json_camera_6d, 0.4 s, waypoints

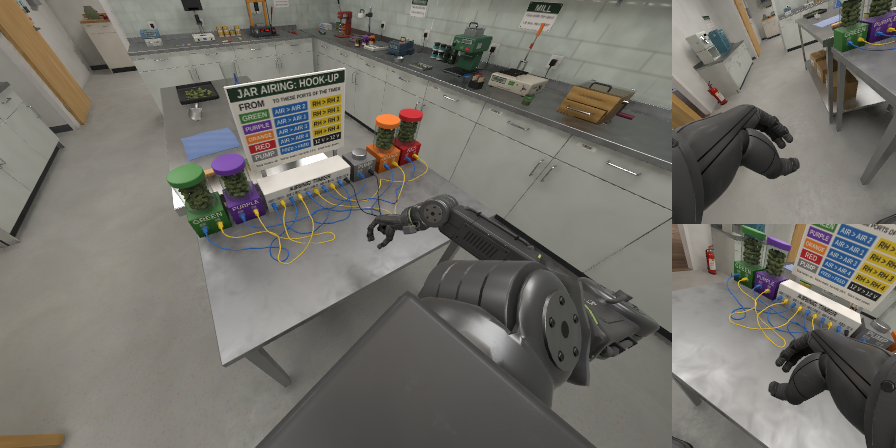R 116 51 652, -30 79 54, -60 -60 53, 21, tips 13 22 104, 19 56 105, 6 56 105, -8 34 55, -18 33 50. L -488 449 296, 25 42 87, 73 51 -45, 21, tips 12 -22 105, 20 -56 106, 5 -56 105, -8 -34 56, -18 -33 50. Base. Head -42 48. Camera 661, 0 -67 -74
{"right": {"position": [0.116, 0.051, 0.652], "rotation": [-0.740, 0.160, -0.653, -0.599, -0.597, 0.533], "gripper": 0.021, "thumb": [0.013, 0.022, 0.104], "index": [0.019, 0.056, 0.105], "middle": [0.006, 0.056, 0.105], "ring": [-0.008, 0.034, 0.055], "little": [-0.018, 0.033, 0.050]}, "left": {"position": [-0.488, 0.449, 0.296], "rotation": [0.634, -0.754, 0.174, 0.730, 0.510, -0.455], "gripper": 0.021, "thumb": [0.012, -0.022, 0.105], "index": [0.020, -0.056, 0.106], "middle": [0.005, -0.056, 0.105], "ring": [-0.008, -0.034, 0.056], "little": [-0.018, -0.033, 0.050]}, "base": [0.000, 0.000, 0.000], "head": [-0.734, 0.838]}

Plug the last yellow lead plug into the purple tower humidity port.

{"done": true}
